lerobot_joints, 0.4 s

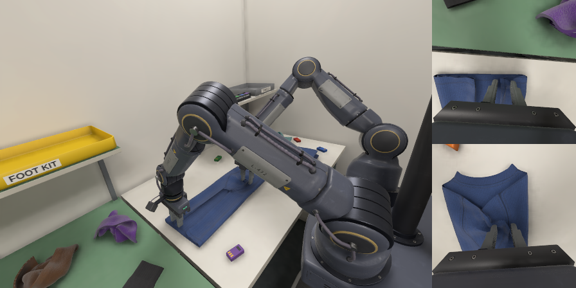R joints -11 53 13 97 -48 43 -33, 486 -44 35, 9 0 -100, -100 0 -9, 30. L joints 12 46 -2 87 -28 37 -83, 554 307 27, 15 0 -99, 99 0 15, 27. Torso joints 432. Base. Camera 40 578 563, 65 -65 -41, -73 -67 -9
{"right_j1.pos": -10.7, "right_j2.pos": 52.6, "right_j3.pos": 12.8, "right_j4.pos": 96.9, "right_j5.pos": -48.2, "right_j6.pos": 43.3, "right_j7.pos": -33.1, "right_grip.pos": 27, "left_j1.pos": 11.6, "left_j2.pos": 45.7, "left_j3.pos": -1.6, "left_j4.pos": 87.2, "left_j5.pos": -27.7, "left_j6.pos": 37.2, "left_j7.pos": -83.0, "left_grip.pos": 25, "t1.pos": 431.7, "forward.pos": 0.0, "left.pos": 0.0, "turn_left.pos": 0.0}

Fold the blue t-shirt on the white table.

{"right_j1.pos": -10.7, "right_j2.pos": 50.8, "right_j3.pos": 14.0, "right_j4.pos": 103.0, "right_j5.pos": -45.5, "right_j6.pos": 44.1, "right_j7.pos": -32.0, "right_grip.pos": 30, "left_j1.pos": 11.6, "left_j2.pos": 43.9, "left_j3.pos": -1.8, "left_j4.pos": 90.3, "left_j5.pos": -27.0, "left_j6.pos": 43.2, "left_j7.pos": -83.4, "left_grip.pos": 28, "t1.pos": 431.8, "forward.pos": 0.0, "left.pos": 0.0, "turn_left.pos": 0.0}
